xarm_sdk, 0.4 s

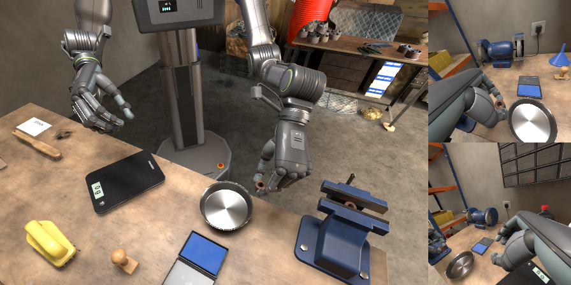R 619 -267 1137, 52 53 -67, 81 -55 20, 29, tips 18 32 148, 25 78 149, 5 80 149, -15 81 145, -33 83 130. L 844 14 1033, -3 -36 -93, -98 22 -5, 9, tips 18 -36 147, 19 -73 149, 8 -53 75, -12 -51 67, -26 -49 61. Camera 1081 -176 1463, -67 21 -71, 31 95 -1
right.set_servo_cartesian([618.5, -266.8, 1136.9, 163.7, -46.0, 68.0])
right.set_gripper_position(215)
right.move_thumb(17.9, 32.5, 147.6)
right.move_index(24.8, 78.5, 149.3)
right.move_middle(4.9, 79.8, 149.0)
right.move_ring(-14.7, 80.6, 144.7)
right.move_little(-32.8, 83.0, 130.1)
left.set_servo_cartesian([844.2, 13.5, 1033.3, -177.1, -21.2, -103.5])
left.set_gripper_position(68)
left.move_thumb(18.2, -36.4, 147.3)
left.move_index(18.9, -73.5, 149.0)
left.move_middle(7.8, -53.3, 74.8)
left.move_ring(-11.8, -50.6, 67.0)
left.move_little(-26.0, -49.0, 60.9)

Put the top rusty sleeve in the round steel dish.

right.set_servo_cartesian([618.5, -266.9, 1136.9, 163.6, -46.0, 68.0])
right.set_gripper_position(225)
right.move_thumb(17.9, 31.5, 147.6)
right.move_index(24.8, 79.5, 149.3)
right.move_middle(4.9, 80.1, 148.9)
right.move_ring(-14.8, 80.6, 144.7)
right.move_little(-32.6, 83.4, 130.0)
left.set_servo_cartesian([813.2, -49.5, 981.2, -177.0, -21.8, -118.6])
left.set_gripper_position(0)
left.move_thumb(19.1, -47.2, 144.4)
left.move_index(20.0, -63.0, 145.9)
left.move_middle(7.7, -52.8, 75.4)
left.move_ring(-12.0, -50.9, 66.9)
left.move_little(-25.5, -49.0, 60.8)
